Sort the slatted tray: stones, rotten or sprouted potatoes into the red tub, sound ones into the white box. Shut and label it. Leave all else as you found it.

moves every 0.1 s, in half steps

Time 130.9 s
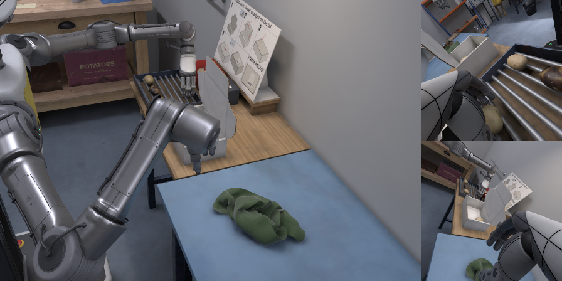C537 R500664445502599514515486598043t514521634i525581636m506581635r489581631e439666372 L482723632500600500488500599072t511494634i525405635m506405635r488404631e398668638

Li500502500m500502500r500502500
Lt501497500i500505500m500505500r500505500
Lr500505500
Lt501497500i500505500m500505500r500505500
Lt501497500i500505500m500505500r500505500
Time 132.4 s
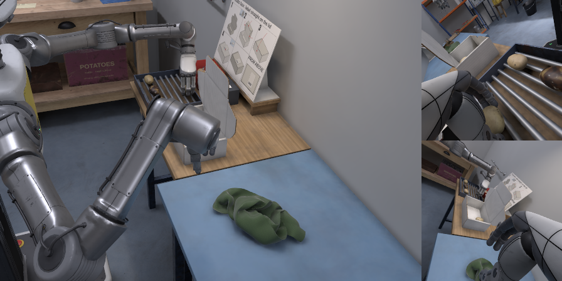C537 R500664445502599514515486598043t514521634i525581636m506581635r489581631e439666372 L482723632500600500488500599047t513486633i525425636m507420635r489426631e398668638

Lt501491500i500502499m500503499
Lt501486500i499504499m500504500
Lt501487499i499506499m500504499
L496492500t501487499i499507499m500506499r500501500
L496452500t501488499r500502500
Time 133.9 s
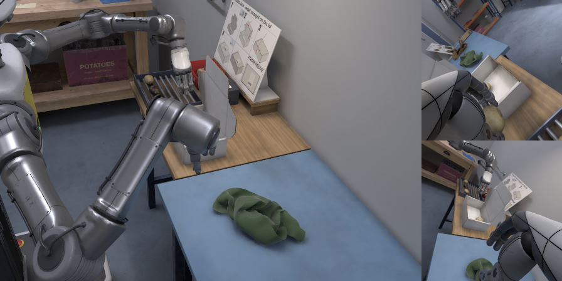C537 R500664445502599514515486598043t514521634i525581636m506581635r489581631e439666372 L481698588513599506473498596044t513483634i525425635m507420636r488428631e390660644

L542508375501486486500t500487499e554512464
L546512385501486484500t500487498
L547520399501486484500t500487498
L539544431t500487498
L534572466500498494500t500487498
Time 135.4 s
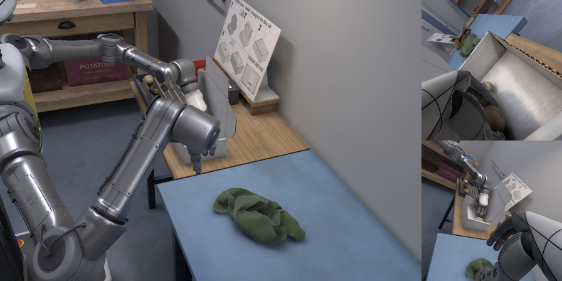C537 R500664445502599514515486598043t514521634i525581636m506581635r489581631e439666372 L499726564523597509463500593044t513483634i525425635m507420636r488428631e406678629

Lt500487498
L498496502t500487498
Lt500487498
Lt500487498
Lt500487498
Lt500487498
Lt500494499i500503499m500503499
Lt500500501i500501500m500501500r500501500
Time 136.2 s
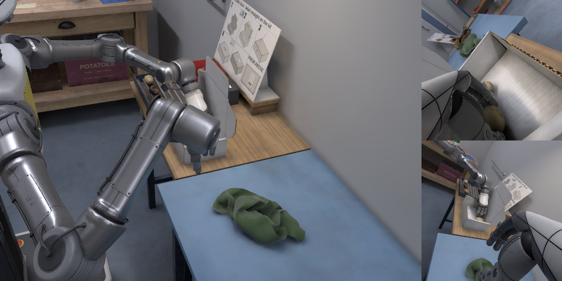C537 R500664445502599514515486598043t514521634i525581636m506581635r489581631e439666372 L500726564523597509463500593045t513484634i525425635m507420636r488428631e406678629

Lt500501500i500499500m500499500r500499500
hold
Li500498500m500498500r500498500
Lt500501500r500498500
Lt499504500i500494500m500495500r500494500
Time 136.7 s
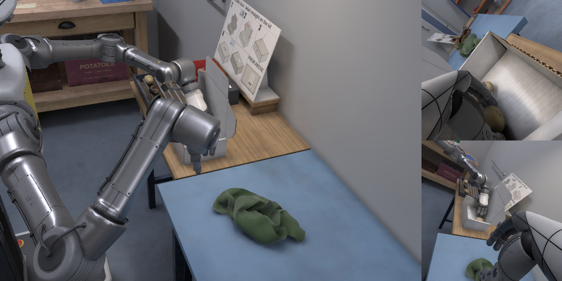C537 R500664445502599514515486598043t514521634i525581636m506581635r489581631e439666372 L500726564523597509463500593049t513486634i525423636m507418636r488426631e406678629

Lt499507500i500489500m500492500r500488500
Lt499505500i500488500m500492500r500487500
Lt500501500r500488500
Lt500498500
hold
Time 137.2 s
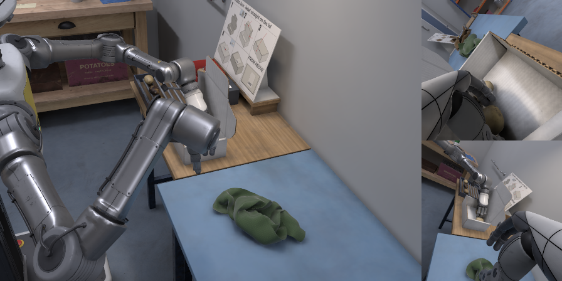C537 R500664445502599514515486598043t514521634i525581636m506581635r489581631e439666372 L500726564523597509463500593064t512490634i525410636m507410636r488410632e406677629

L496496500m500499499
L496490500t500499500
L490464499
L480426493m500501500e501458512
L472402496500498500500e495444518
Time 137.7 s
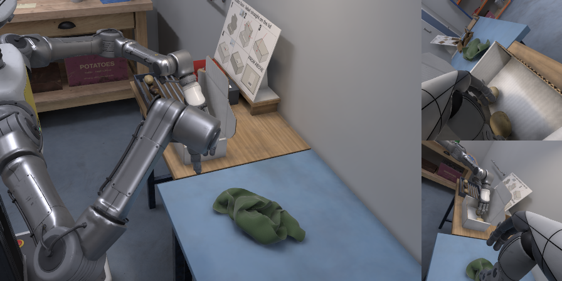C537 R500664445502599514515486598043t514521634i525581636m506581635r489581631e439666372 L497715563523597509463500593063t512489634i525410636m507409635r488409632e406673631

L466402502498494500500
L455424521496478502500
L441454546492450505500
L428476565488430505500
L423486573488424503500
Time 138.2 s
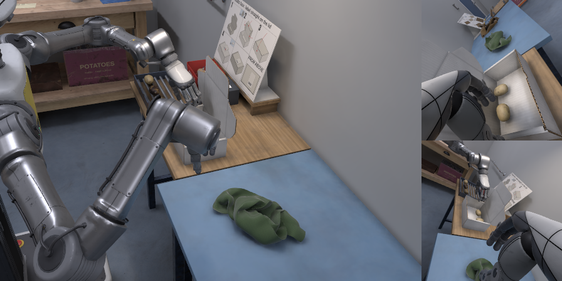C537 R500664446502599514515486598043t514521634i525581636m506581635r489581631e439666372 L482700573517598511430505571062t512488634i525410636m507410635r488409632e393665642

L425490575488422503500
L431494573488422505500
L440496566488422505500
L450498558488422505500
L461500551488422505500
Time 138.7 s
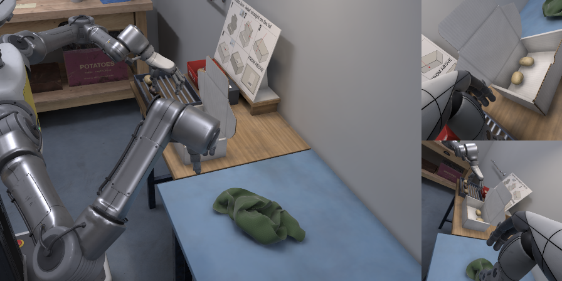C537 R500664445502599514515486598043t514521634i525581636m506581635r489581631e439666372 L466699590507599507400507505062t512488634i525410636m507410635r488409632e375668650

L473504544490424507500
L481508541490424507500
L485514541490422505500
L485524543492436505500
L483536545496460504500
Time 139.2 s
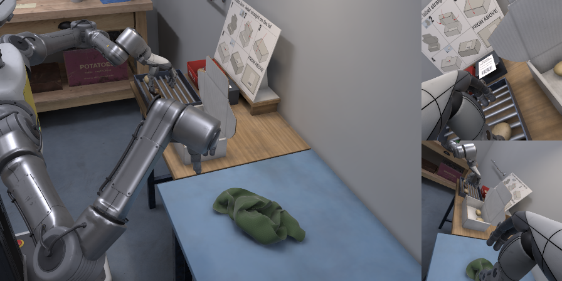C537 R500664445502599514515486598043t514521634i525581636m506581635r489581631e439666372 L461703601501600500417501444062t512488634i525410636m507410635r488409632e377673649

L484534537498480502500
L489518521
hold
L498500500
hold
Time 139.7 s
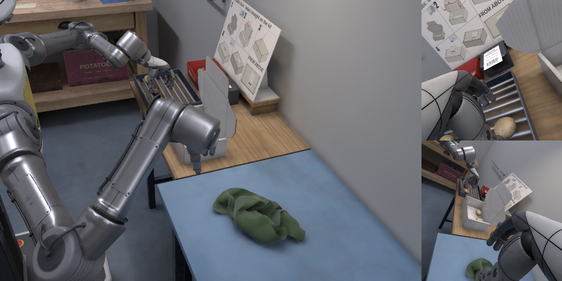C537 R500664445502599514515486598043t514521634i525581636m506581635r489581631e439666372 L460707605500600499420500440062t512488634i525410636m507410635r488409632e374675649

hold
L498524502r500501500e500508498
L498548502t500495500i499503500m500501500e494524496
L498556502t500499500i500501500e494528494
L498548500
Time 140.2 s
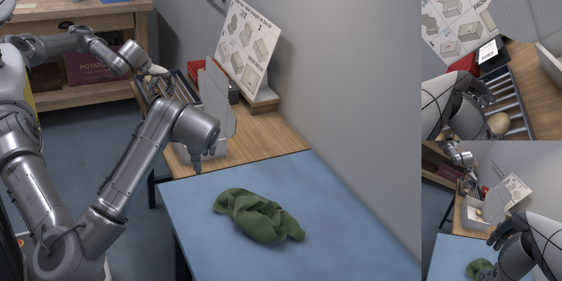C537 R500664445502599514515486598043t514521634i525581636m506581635r489581631e439666372 L460716605500600499420500440059t513486634i525412636m507411635r488410632e372678649

L498544500i500499500
L498536500
L498522500
hold
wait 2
Lt501497500i500503500m500503500r500503500
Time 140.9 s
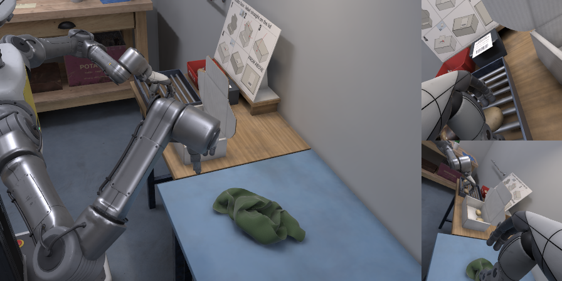C537 R500664445502599514515486598043t514521634i525581636m506581635r489581631e439666372 L460723605500600499420500440060t512487634i525411636m507411635r488410632e371683648

Lt501495500i500505500m500505500r500505500
Lr500505500
Lt501496500i500505500m500505500r500505500
Lt501496500i500505500m500505500r500505500
Li500505500r500505500
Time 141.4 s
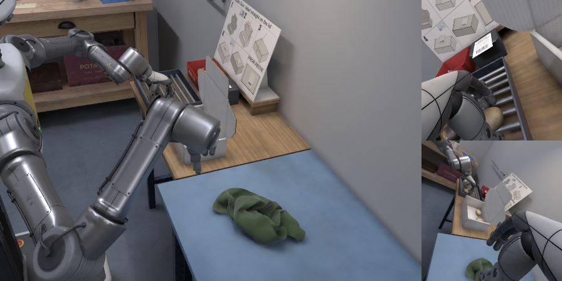C537 R500664445502599514515486598043t514521634i525581636m506581635r489581631e439666372 L460723605500600499420500440047t513481634i525418636m507418635r488417632e371683648

Lt501496500i500506500m500504500r500505500
Lt501496500i500506500m500504500r500506500
Lt501496500i500506500m500504500r500506500
Lt501496500i500506500m500499500r500506500
Lt500501500i500506500m500499500r500506500
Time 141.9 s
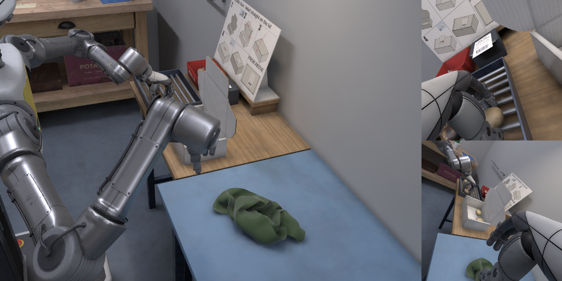C537 R500664445502599514515486598043t514521634i525581636m506581635r489581631e439666372 L460723605500600499420500440037t514477634i525427636m507422635r488425632e371683648

Li500503500r500501500
Lt500495499i500502499m500502500r500502499
Lt501488498i500503498m500503499r500502499
Lt501485497i499505498m500504499
Lt501487498
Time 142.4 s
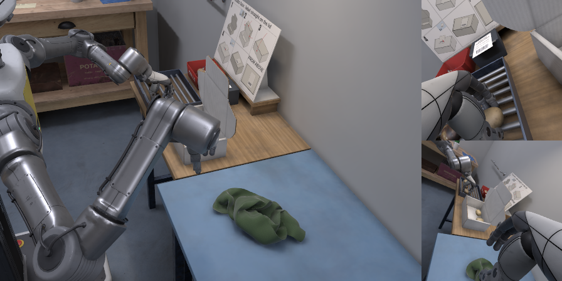C537 R500664445502599514515486598043t514521634i525581636m506581635r489581631e439666372 L460723605500600499420500440035t514476634i525429635m507423635r488426632e371683648

L496474500t501488498
L496430502t500492499i500503500m500502500
L500404498t500492499i500504500
L503404490t500492499i500504499
L508422475500520500500t501490498i499505498e524454500
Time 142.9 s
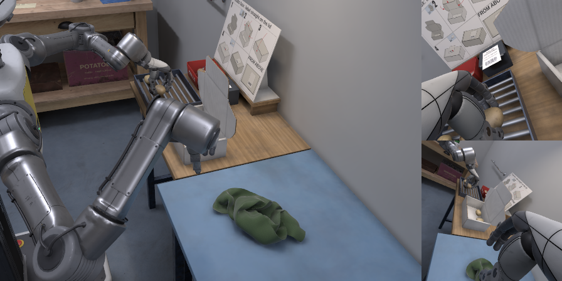C537 R500664445502599514515486598043t514521634i525581636m506581635r489581631e439666372 L460706604501600499420500440035t514477634i525429636m507423635r488426632e375674649

L513446461500552500500t501488497m500503499e504460506
L520468446500574500500t501490498i499504499m500502499
L527484432500580500500t501489498m500503499
L536492417500572498500t501488498i500505499
L547498403498560498500t500489498
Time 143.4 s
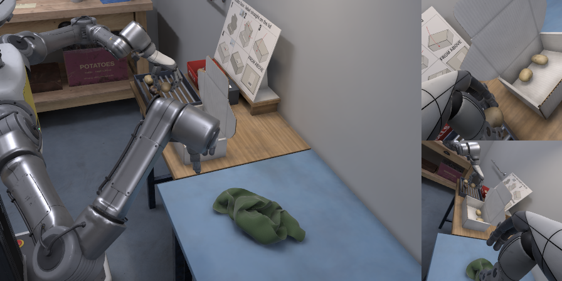C537 R500664446502599514515486598043t514521634i525581636m506581635r489581631e439666372 L467698588500600501400500495034t514476634i525429635m507423635r488426632e380669648

L557500392498552498500t500489498
L562502385498548498500t500489498
L562502383498548498500t500489498i499505499
L562502383498548498500t500489498
L559506390500548498500t500489498
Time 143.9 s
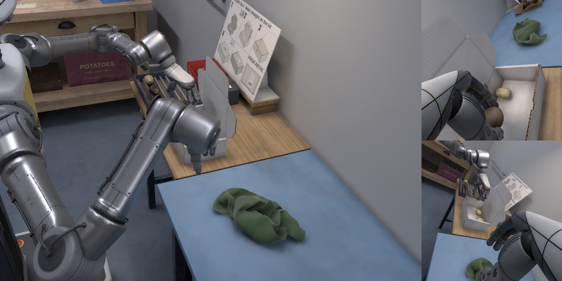C537 R500664445502599514515486598043t514521634i525581636m506581635r489581631e439666372 L484699558499600500408499540034t514476634i525429635m507423635r488426632e404670633

L553512398500546498500t500489498
L541530421498536498500t500489498
L525558452t500489498
L510584477498504496500t500489498e505546480
L501594492t500489498e491558489
